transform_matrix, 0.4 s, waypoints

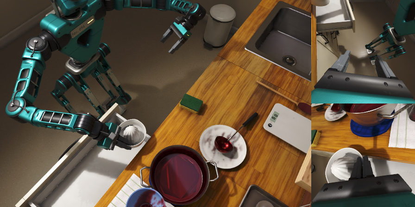R 628 -311 965, 62 33 -71, 34 -93 -13, 8. L 466 194 1024, -30 -66 -69, -91 41 0, 75. Camera 919 -557 1910, -29 43 -85, 81 59 2
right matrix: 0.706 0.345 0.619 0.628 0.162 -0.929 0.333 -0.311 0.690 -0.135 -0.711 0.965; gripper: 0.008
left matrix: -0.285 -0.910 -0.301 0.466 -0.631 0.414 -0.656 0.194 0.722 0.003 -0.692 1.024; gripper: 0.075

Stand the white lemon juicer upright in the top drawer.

right matrix: 0.673 0.484 0.560 0.605 0.268 -0.864 0.426 -0.375 0.690 -0.136 -0.711 0.902; gripper: 0.000
left matrix: -0.285 -0.910 -0.300 0.466 -0.631 0.414 -0.656 0.194 0.722 0.002 -0.692 1.024
